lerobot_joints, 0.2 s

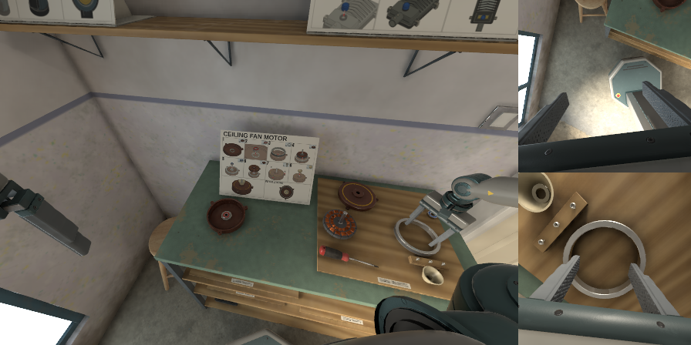R joints 67 98 -106 95 -90 51 -101, 305 -717 911, 0 0 -100, 99 14 0, 85. L joints 102 61 -69 141 -61 104 -96, 356 282 1277, 0 0 -100, 0 -100 0, 128. Torso joints 864. Base. Camera 131 -26 1592, 68 -21 -70, -29 -96 0
{"right_j1.pos": 67.5, "right_j2.pos": 97.7, "right_j3.pos": -106.2, "right_j4.pos": 94.8, "right_j5.pos": -90.1, "right_j6.pos": 51.2, "right_j7.pos": -101.3, "right_grip.pos": 66, "left_j1.pos": 102.1, "left_j2.pos": 61.4, "left_j3.pos": -69.4, "left_j4.pos": 141.2, "left_j5.pos": -61.4, "left_j6.pos": 104.3, "left_j7.pos": -95.5, "left_grip.pos": 100, "t1.pos": 863.7, "forward.pos": 0.0, "left.pos": 0.0, "turn_left.pos": 0.0}

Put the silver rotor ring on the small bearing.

{"right_j1.pos": 67.5, "right_j2.pos": 97.8, "right_j3.pos": -106.0, "right_j4.pos": 95.1, "right_j5.pos": -90.3, "right_j6.pos": 51.3, "right_j7.pos": -101.0, "right_grip.pos": 66, "left_j1.pos": 102.1, "left_j2.pos": 61.4, "left_j3.pos": -69.4, "left_j4.pos": 141.2, "left_j5.pos": -61.4, "left_j6.pos": 104.3, "left_j7.pos": -95.5, "left_grip.pos": 100, "t1.pos": 863.7, "forward.pos": 0.1, "left.pos": -0.1, "turn_left.pos": 0.0}
